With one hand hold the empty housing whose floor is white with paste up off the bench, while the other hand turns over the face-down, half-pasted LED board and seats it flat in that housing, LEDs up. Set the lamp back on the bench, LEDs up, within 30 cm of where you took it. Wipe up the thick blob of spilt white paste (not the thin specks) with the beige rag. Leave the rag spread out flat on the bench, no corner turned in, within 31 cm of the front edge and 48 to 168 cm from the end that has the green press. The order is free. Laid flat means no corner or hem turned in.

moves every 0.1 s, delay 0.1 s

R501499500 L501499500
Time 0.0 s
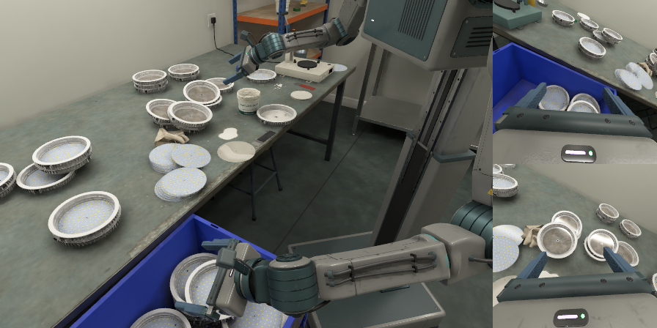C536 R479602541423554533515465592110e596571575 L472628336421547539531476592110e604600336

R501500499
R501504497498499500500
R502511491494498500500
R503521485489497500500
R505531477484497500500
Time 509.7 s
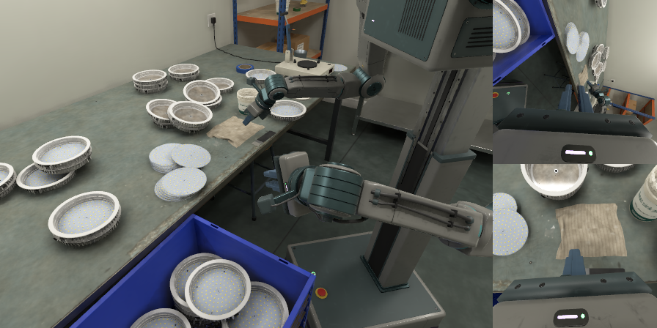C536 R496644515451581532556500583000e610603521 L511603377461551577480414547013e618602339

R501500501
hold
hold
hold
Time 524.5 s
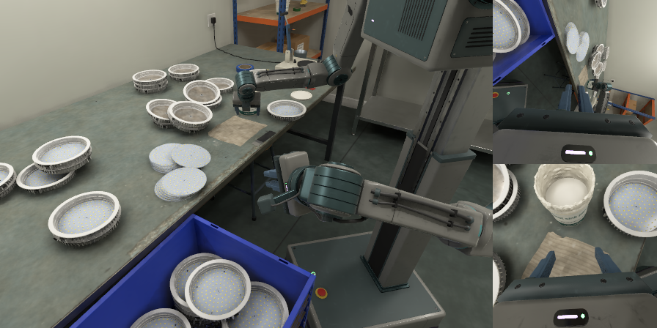C536 R498649548501584554600500498077e586600538 L511603377461551577480414547013e618602339

R487489487501477500500
R489491489501481500500
R492493492501487501500
R496496495501492500500
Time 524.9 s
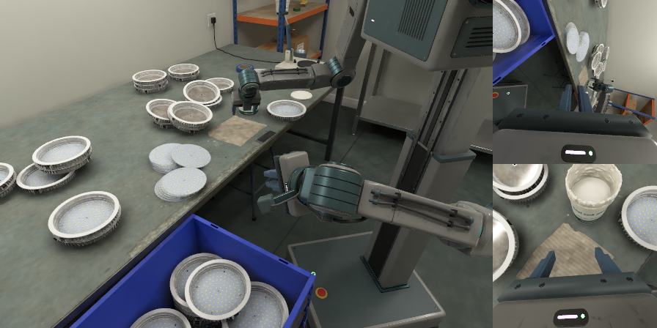C536 R494646544489583554598500521077e588600537 L511603377461551577480414547013e618602339

R498497498
hold
hold
R501499500
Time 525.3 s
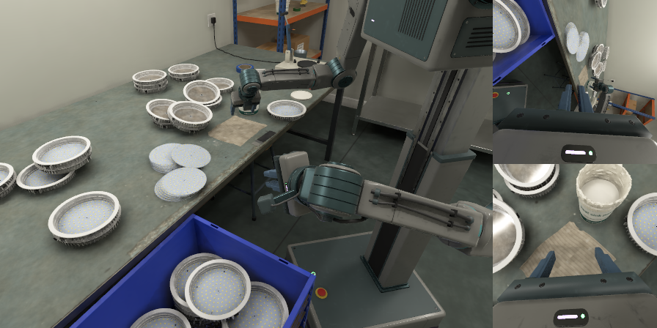C536 R493645543485583554596499528077e589600536 L511603377461551577480414547013e618602339

hold
R500500501500500501460
R499501502502500501460
R497503505505501502460
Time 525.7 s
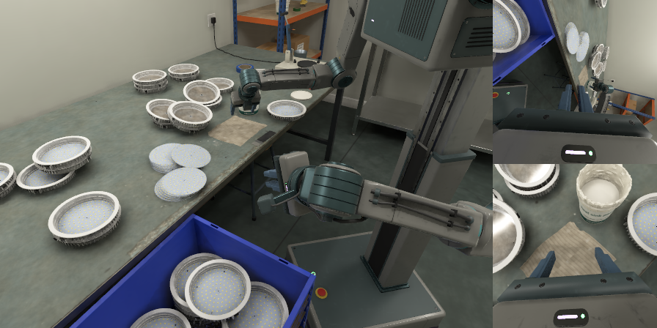C536 R493645543485583554596499528077e589600536 L511603378461551577480414547013e618602339

R495506509508502502500
R493508512511502503500
R491509514513502503460
R491510514514502503462
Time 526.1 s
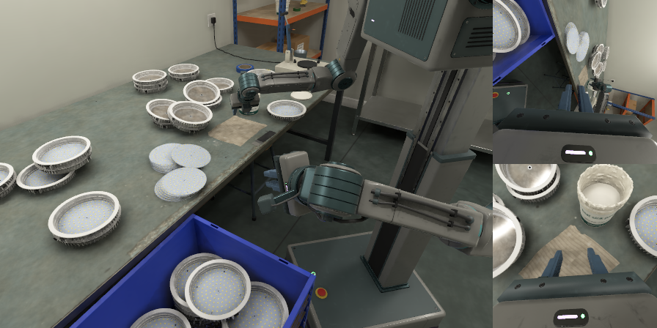C536 R491647546484579560597500526038e588602534 L511603377461551577480414547013e618602339

R491510515514502503500
R491510516513502503500
R493510518512502503500
R494511521509501503500
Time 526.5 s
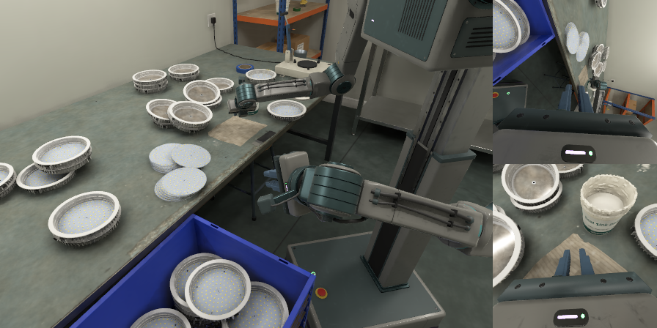C536 R488651550483569571597499523006e586604528 L511603377461551577480414547013e618602339

R496511523
R497512525503500501500
R498512526
R499513525
